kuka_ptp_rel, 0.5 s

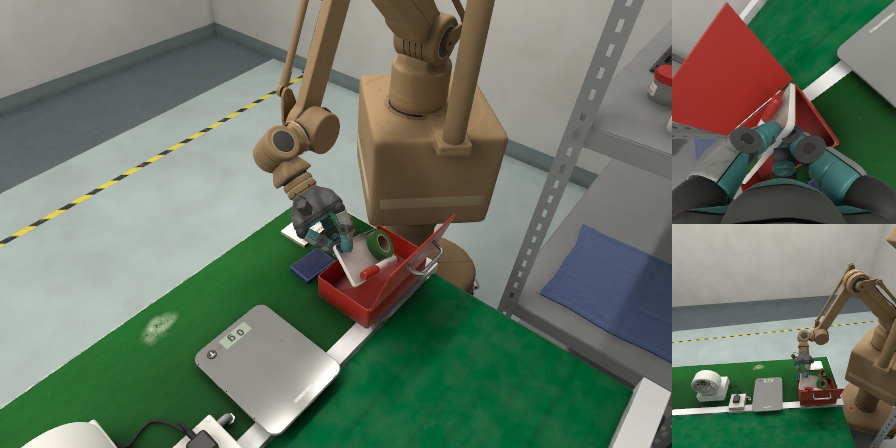R joints -47 47 153 52 85 72, 273 509 133, -51 60 -62, 66 -19 -73, 0, tips 0 -13 119, 7 4 118, -8 5 119. Torso joints 86. Camera 322 1138 783, -5 -73 -68, -100 7 0

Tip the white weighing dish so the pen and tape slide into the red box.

PTP_REL {A1 -7.14, A2 -9.41, A3 -2.29, A4 -17.91, A5 -10.48, A6 12.69}
GRIP(13.5)
SET_thumb({thumb_x 0.0, thumb_y 1.1, thumb_z -0.1})
SET_index({index_x 0.0, index_y 1.0, index_z 0.0})
